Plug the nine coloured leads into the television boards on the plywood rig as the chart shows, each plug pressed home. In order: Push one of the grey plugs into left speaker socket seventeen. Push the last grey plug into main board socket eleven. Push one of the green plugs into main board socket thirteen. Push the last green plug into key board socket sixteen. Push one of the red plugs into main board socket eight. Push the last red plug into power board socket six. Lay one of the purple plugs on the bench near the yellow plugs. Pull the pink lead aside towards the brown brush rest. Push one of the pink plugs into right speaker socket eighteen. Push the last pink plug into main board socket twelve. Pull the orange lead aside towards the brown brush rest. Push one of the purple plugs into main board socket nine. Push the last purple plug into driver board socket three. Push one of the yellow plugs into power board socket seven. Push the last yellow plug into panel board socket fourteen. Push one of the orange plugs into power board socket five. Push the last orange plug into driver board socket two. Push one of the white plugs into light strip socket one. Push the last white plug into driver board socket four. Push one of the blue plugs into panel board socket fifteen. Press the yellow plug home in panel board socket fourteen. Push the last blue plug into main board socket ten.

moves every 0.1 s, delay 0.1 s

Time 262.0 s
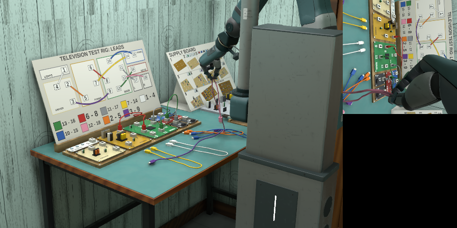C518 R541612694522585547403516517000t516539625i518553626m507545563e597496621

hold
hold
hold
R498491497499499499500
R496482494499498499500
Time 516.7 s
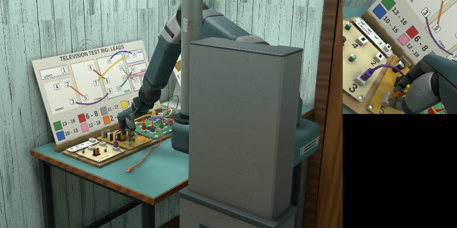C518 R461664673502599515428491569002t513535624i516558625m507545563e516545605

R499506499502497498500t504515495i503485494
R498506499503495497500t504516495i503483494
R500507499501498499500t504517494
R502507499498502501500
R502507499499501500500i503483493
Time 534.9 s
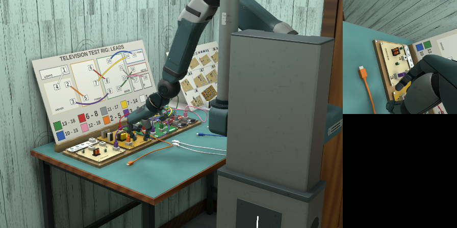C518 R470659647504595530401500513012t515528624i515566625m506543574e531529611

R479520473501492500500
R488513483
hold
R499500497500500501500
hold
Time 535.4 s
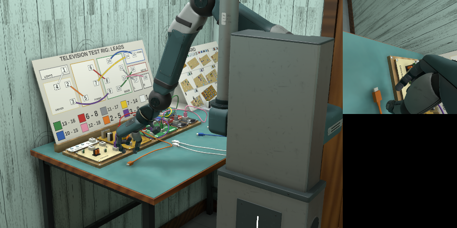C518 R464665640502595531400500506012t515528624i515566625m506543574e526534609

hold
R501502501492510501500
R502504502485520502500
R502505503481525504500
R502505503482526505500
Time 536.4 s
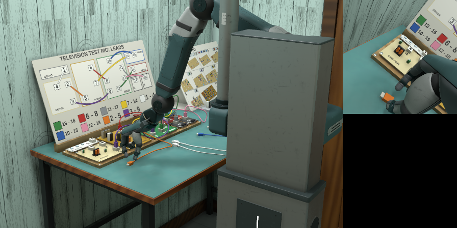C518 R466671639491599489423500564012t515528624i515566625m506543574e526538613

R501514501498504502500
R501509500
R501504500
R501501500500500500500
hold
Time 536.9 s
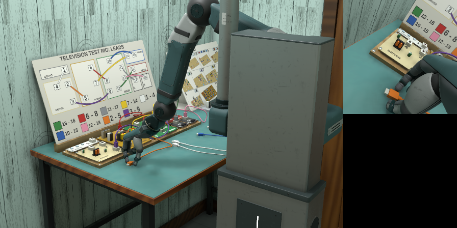C518 R466674640489598487426500567011t515528624i515566625m506543574e524541614

Rt500500501
hold
hold
hold
hold
hold
hold
Rt500499500
hold
hold
hold
hold
hold
hold
hold
hold
hold
hold
hold
hold
hold
hold
hold
Rt499499500
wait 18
Rt500498500
hold
Rt499498500
hold
hold
Rt499499500
hold
hold
R501501500499502501500
R502502500494510506500t499499501
R503503501489519512500
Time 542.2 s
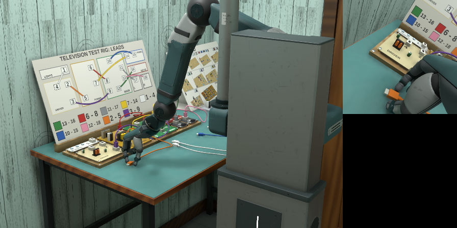C518 R466674640485598485430500571012t514528624i515566625m506543574e524541614

R504504502487524517500t501499501
R505506502487524519500
R505507502487523522500
R505507504488521524500t502498500
R505508505490519526500
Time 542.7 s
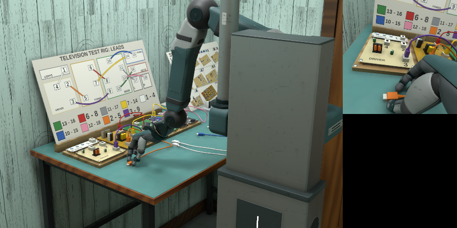C518 R466674640449583478460500592011t516528624i515566625m506543574e523548617

R505508506491516526500
R504507505493513527500
R503507505494511526500t498500501
R503505504496506517500i499502501
R502503502t497501500
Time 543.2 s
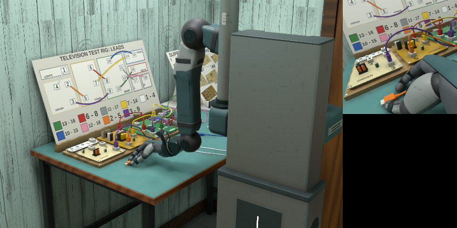C518 R467675643413548486484500599013t517526625i516564625m506543574e520565621

hold
Ri498503501
Rt496502499
hold
R500501500
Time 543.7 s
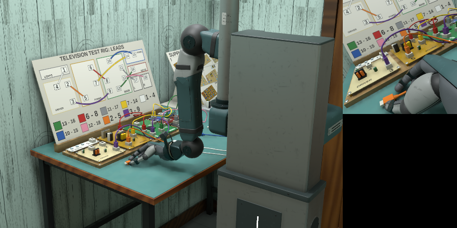C518 R467675643413547486485500599012t516527625i515564625m506543574e520565621

R500493500t496502500i498504501
R501484500
R500478500t500501500i500501500
R500478500500500500500t502500500i500499499
R500486500i501498499
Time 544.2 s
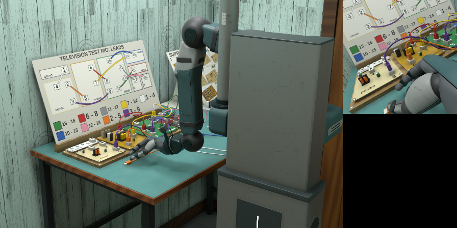C518 R467668643413547486485500599011t513529624i515567626m506543575e521557620

Rt502499500
hold
hold
Rt500505500i500495500
hold
Rt500505500i500495500
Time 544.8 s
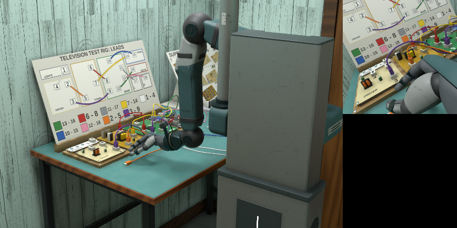C518 R467667643413547486485500599007t515531625i516562626m506543574e521556620

Rt500505500i500494500
Rt500505500i500495500
Rt500505500i501494500
Rt500505500i501494500
Rt500505500i501494500
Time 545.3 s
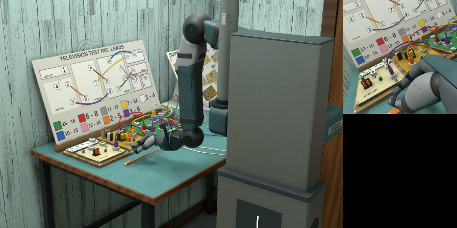C518 R467667643413547486485500599000t515538625i516554626m506543574e521556620

Rt500505500
Rt500503499i500495499
Rt500506498i501494498m501500498
Rm501500497
Rt500505498
R500495500501499496500t500504499i500496499m500500498
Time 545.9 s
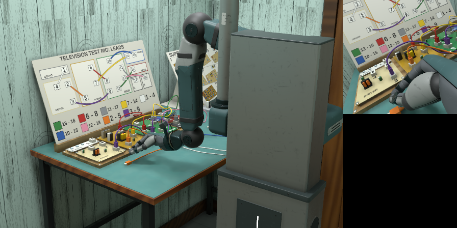C518 R467667643413547486485500599000t515540624i517551626m507543572e521556620

R501483499503496487500t500498500i499502500m499500500
R503476498505493479500t500491500i498513501m500500502
R503479498506490475500t500488500i498515501m500500503
R503488498508487474500i499512500
R502494498510483474500
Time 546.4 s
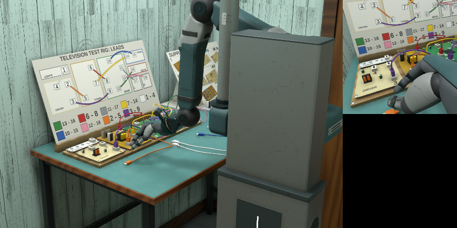C518 R469659642440578481468499595009t515529625i515565626m506543574e529536616

R502498497511480474500
R501502497512478476500
R501506497513476478500
R501511497514475481500
R501512497512478486500
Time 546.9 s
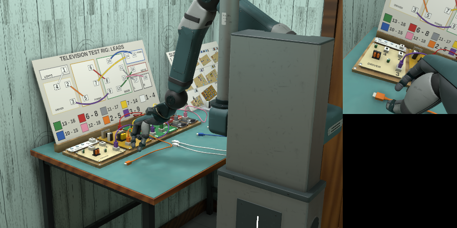C518 R472663641483597485433499574011t515528624i515566626m506543574e531531613

R501508498507487492500
hold
R500500500
hold
R496503500499501501500
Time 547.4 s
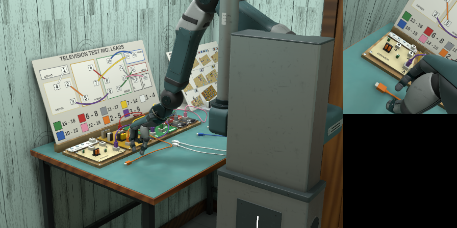C518 R472665641488598488427500569011t515528624i515566626m506543574e530532613

R487509500497504502500
R481514500496505504500
R482517500497504503500
R489517500498503502500
R495516500
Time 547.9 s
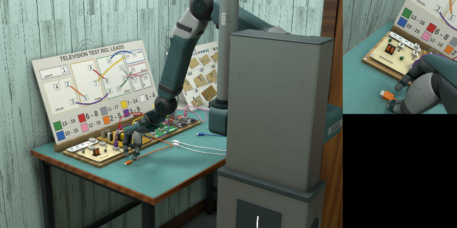C518 R465671641483597483432501573011t515528624i515566626m506543574e526539614

R499512500
R500506500
hold
hold
Rt500506500i500494500
hold
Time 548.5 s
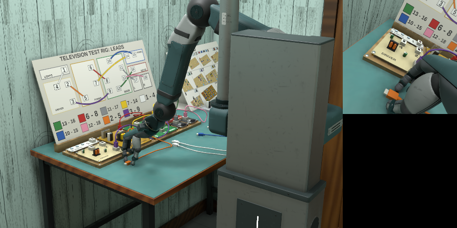C518 R464674641482597483432500573011t515528624i515565626m506543574e524542615

Ri500493500
Rt500506500i501493500
Rt500506500i501493500
Rt500503499i501496499
Rt500506498i501493497m500500498
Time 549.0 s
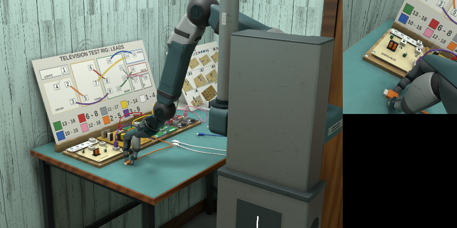C518 R464674641482597483432500573003t515533626i516558627m506543574e524542615

Rm500500497
R501502500498504503500t500509498i501491498m500500497
R502503501494512508500m500500497
R504504501490519513500
R504506501488521517500t502509498m500500497
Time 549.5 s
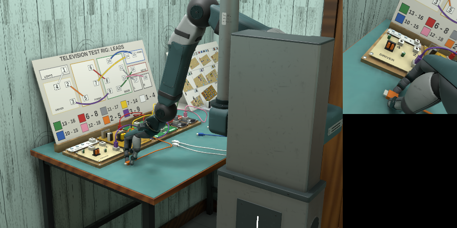C518 R464674641473594480440500580002t514533625i516558627m506543571e524543616

R504506502489521519500
R505507502490519521500m500500497
R505508503490517523500
R505508504491516524500
R505508505492514524500
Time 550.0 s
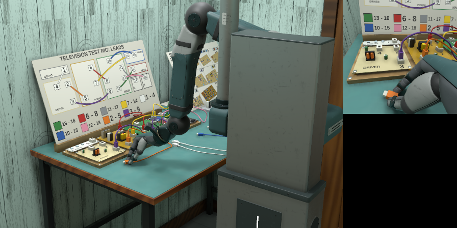C518 R465674642435573480470500595002t516533625i516557627m506544567e522553619

R504508505494511525500
R503507505495508521500
R502505503497505512500
hold
hold
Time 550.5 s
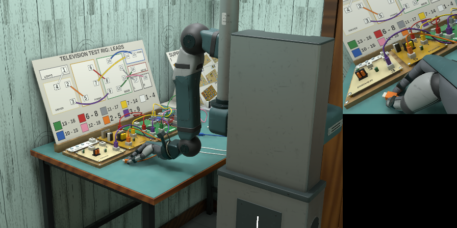C518 R465675644413547486485500599003t517532626i516556626m506544567e520565621

hold
R501501500t499515495i502490496
R501493500t499521493i503484494m500501499
R501484501t499522492i503482492m500501498
R500477501t500518494i502483493m500500497
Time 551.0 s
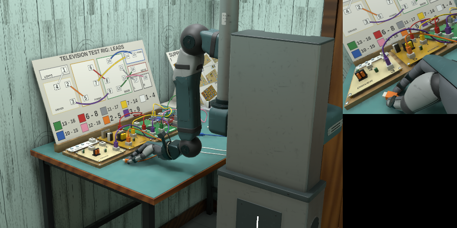C518 R465674644413547486485500599002t515534625i517557627m506544566e520562621

R500478499t501512497i501488496m500500497
R500486499t502510497i502489496m500501498
Ri502489497
hold
hold
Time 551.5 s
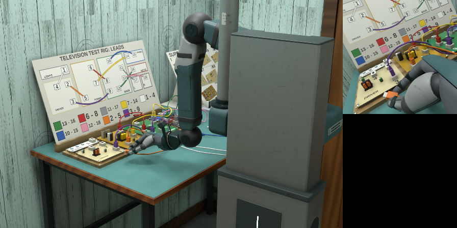C518 R466666644413547486485500599003t515534625i516558626m507545563e522556620

hold
hold
R500500499500500500500
hold
hold
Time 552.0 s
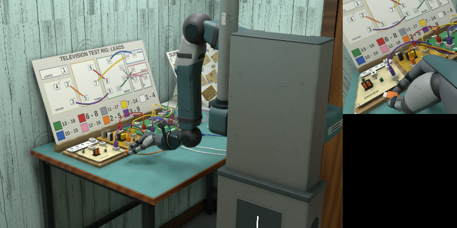C518 R465666644413547486485500599003t515534625i516558627m507545563e521556620

hold
R504486519502501492500
R508472537503502483500
R511464547503502479500t502512497i502488496
R512466547503500478500t502513496i502486495
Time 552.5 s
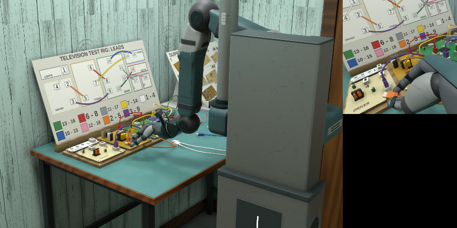C518 R469657658425565490487501599003t515534625i516557627m507545563e530542622

R511466548504498478500t502515495i502485494
R511466549504496478500t502517495i502484494
R511466549505494479500t502519494i503482493
R511466549505491479500t502520493i503480492
R510467549506489478500
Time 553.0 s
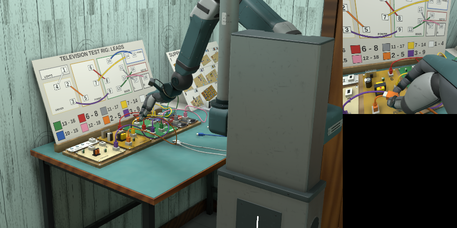C518 R475642680452587490478500598002t516534625i516557626m507545563e544525623

R510467548506486479500
R511468548508484480500
R511467548509481480500
R511469547510479481500
R510471543511479483500
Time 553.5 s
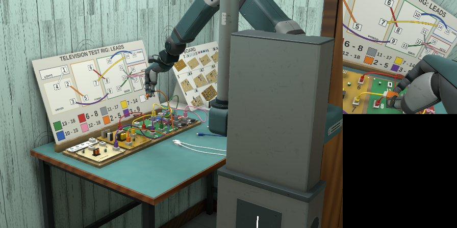C518 R482624707493600496447500584002t516534625i516557626m507545563e551524628

R507482527508486489500
R503493511
Rt502517494i503483493m500500499
R501500500t501512497i502488496
Rt501510497i502490496
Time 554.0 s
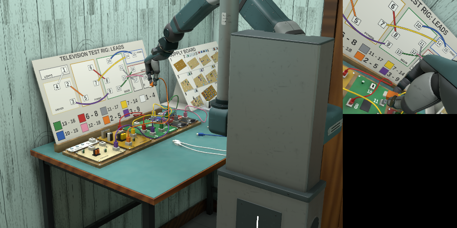C518 R484621712500600500439500579002t516534625i516557626m507545563e551525630

B496500500
B486500499
Ri501489497 B472500497
B459500496
B449500495
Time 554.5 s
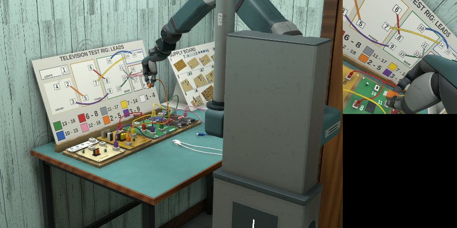C518 R477621702500600500440500580003t516534625i516558626m507545562e545525622

B441500493
B435501492
B432501492
B434500494
B438500495
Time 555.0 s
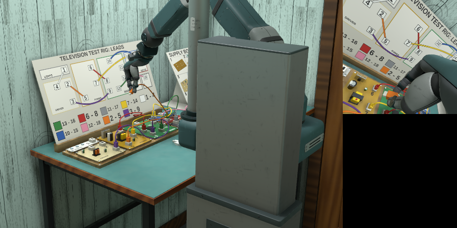C518 R459621679500600500442499581003t516534625i516558627m507545562e526525598

B445500494
B454500495
B465500497
R501500501 B478500498
hold
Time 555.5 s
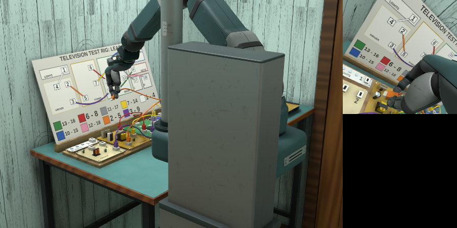C518 R449621666500600501443499582003t516534625i516558627m507545562e513525582

hold
hold
hold
hold
hold
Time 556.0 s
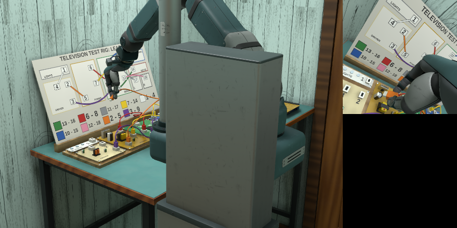C518 R449621666500600500443500582003t516534625i516558627m507545562e513525582

hold
hold
hold
R495520508503496499500
R490541515506493498500
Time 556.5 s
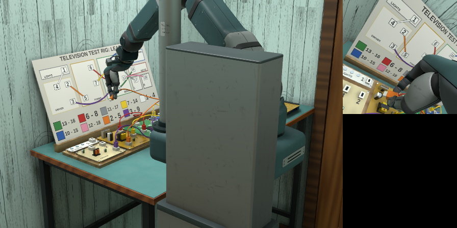C518 R449623668500600502441498581003t516534625i516558627m507545562e512527583

R487553518507492498500t501511497i502488496
R488549517508492498500t501513496i502486495
R490544513507493499500t501515495i503484494
R490541510505495499500t501516495i503483494
R491537507503497500500t501518494i503482493
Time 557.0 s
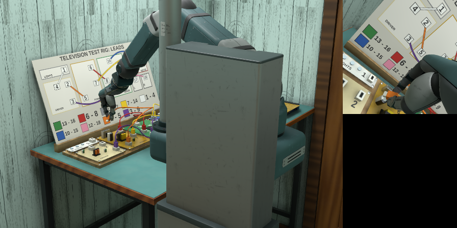C518 R443648676503599513432493573002t516534625i516557626m507545562e505546592

R493533503502498500500t502520493i504480492
R494529501i504480492
R494526500501499500500t501514495i500485494
R496516500t504509498i492490496
R499506499t507508498
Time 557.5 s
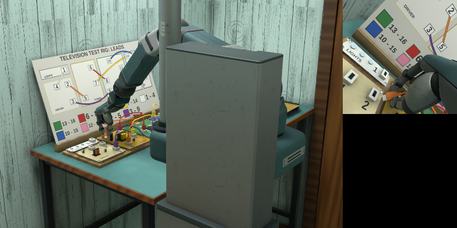C518 R440662677503599514430492571003t514533625i517557626m507545562e502558594

Ri500489496
Rt504512497i501490497
hold
hold
Rt500511497
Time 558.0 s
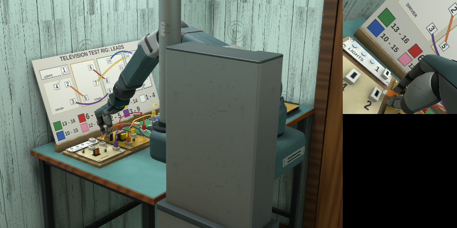C518 R440662677503599515430492571002t518534625i516558627m507545562e502558594

R500500500
R503503502t500509497m500500501
R506507504501501501500t500508498i502490497
R505509503t499508498m500499502
R502508501
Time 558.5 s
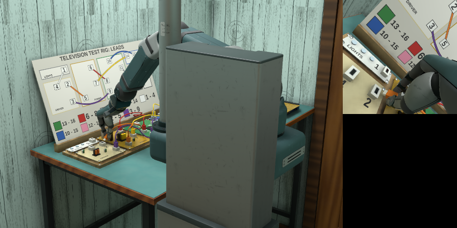C518 R442664678503599515431491572003t517533625i516558627m507545563e503559595

R498503498i501491497m500499502
R496498494500499500500
R494496492
R493495493500498500500
R496496495
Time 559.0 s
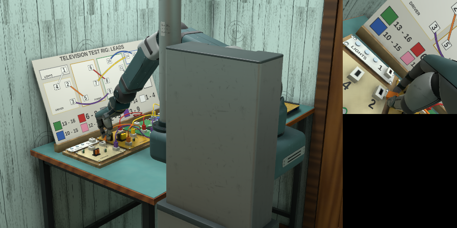C518 R439664676502599516430491571002t515533625i516557626m507544565e502559594

R498495498m500500501
R500493499t502509498
R499491498
R499493496
R499496494500499500500
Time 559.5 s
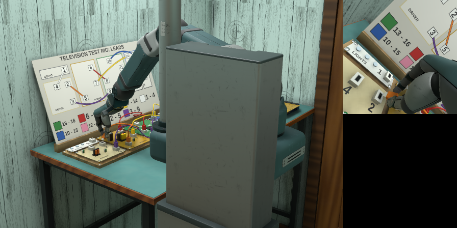C518 R438661674502599516429491570002t516533625i516557626m507544566e502556593

R499498495
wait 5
R501500500
hold
hold
hold
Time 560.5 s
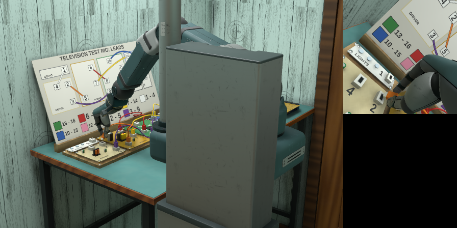C518 R438660673502599516429491570002t516533625i516557626m507544566e502555593

hold
R500500500500499499500
R500503501499495494500
R499506501498491489500
R499506501499492491500
R498504502
R499503502
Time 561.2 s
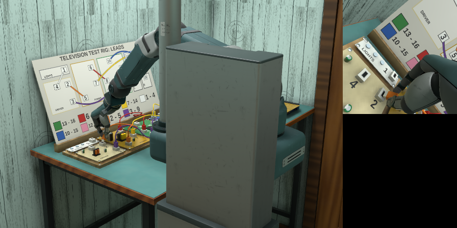C518 R438663674512598515422500562002t516533625i516557626m507544566e501559593

R499503502
R500502500
R501501497
R499500495499500500500
R496500495499501501500
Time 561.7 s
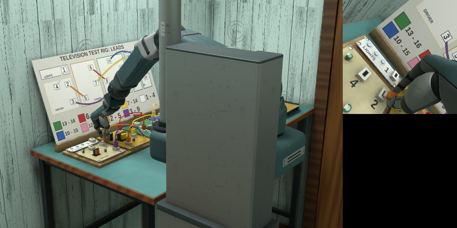C518 R438663674512598515422500563002t516533625i516558626m507544566e500560593

R495500494498502501500t500510497i502490497
R496500494497503502500t501511497i502489497m500500499
R496501495497505503500t501512496i502488496m500501498
R496501496496506503500t502511497i502489496
R497501498497504502500i502488496m500501498
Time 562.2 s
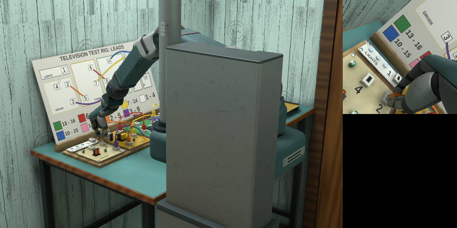C518 R436663671509599510426500567002t515534625i516557626m507545565e500559593

Rt502513496i502487496
R501501501t501512496i501488496
R503499501t501509498i501492498
Rt501508498m500499501
R500499501m500499502
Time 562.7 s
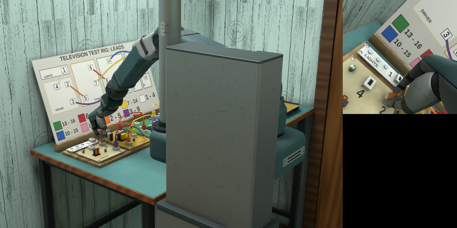C518 R436664671508599508427500569003t516534625i516558627m507545563e500560593

Ri501491497
R500500500
hold
hold
hold
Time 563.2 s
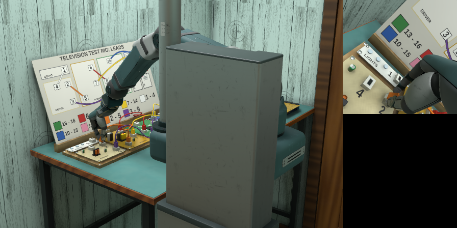C518 R436664671508599508427500569002t516533625i516558626m507544565e500560593

hold
R502496501501501501500
R505493503503501502500
R507492504505501504500
R508494505505501504500
R506497503503501503500
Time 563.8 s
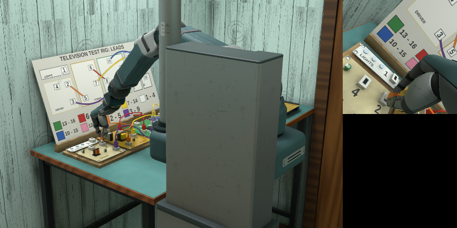C518 R438661672504599513428494569002t516533625i516558626m507544565e501556593

hold
hold
hold
R501500500500500500500
hold
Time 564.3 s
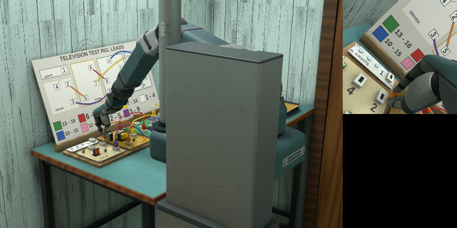C518 R439661673503599515429492570002t516533625i516558626m507544565e502555593

R500502500499500499500
R498506500498499498500
R498507500498499498500
R498505501499500499500
R499503502
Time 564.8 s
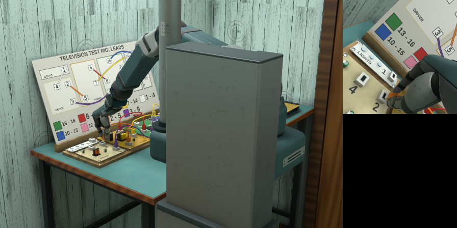C518 R438663673505599512428495570002t516533625i516558626m507544565e501558593

R499503502
hold
R501502498
R499501496t500510497i501491497
R497501495500499500500t501511497i502489497
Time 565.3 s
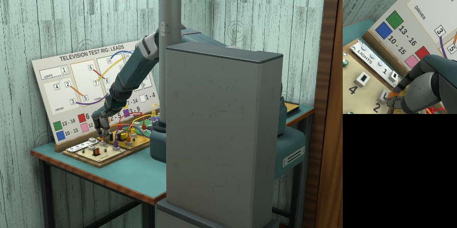C518 R438664673505599512429495570002t516533625i516558626m507544565e501559594

R496501495t501512496i502488496m500500499
R496501494t501512496i502486495m500500498
R496502494500499500500t502514496i503485495
R496502494i503485495
R496501496m500501499
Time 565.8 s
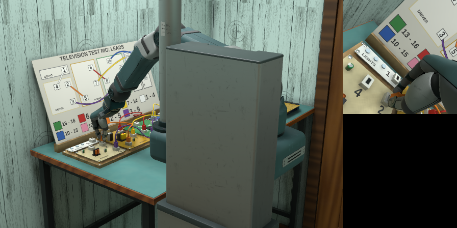C518 R436664671505599513427495569002t514534625i516557626m507544564e500558593

R497501499i502484494
R499501500t503515495
R502501500
hold
hold
